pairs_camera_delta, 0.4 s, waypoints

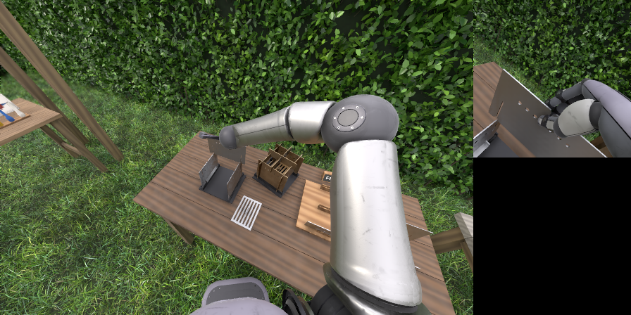R -47 -62 655, -28 45 85, 30 -80 52, 0, tips 13 34 104, 20 45 105, 4 43 105, -9 37 47. Base. Camera 1496, 0 -66 -75

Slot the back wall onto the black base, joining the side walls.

position x=+1 y=+34 z=+37 rotation rx=-0.2 ry=+0.6 rz=-0.5 thumb thumb_x=+0 thumb_y=+12 thumb_z=-5 index index_x=-1 index_y=-4 index_z=-1 middle middle_x=+0 middle_y=-6 middle_z=-4 ring ring_x=+0 ring_y=+0 ring_z=+0 | base forward=+0 left=+0 turn_left=+0.0
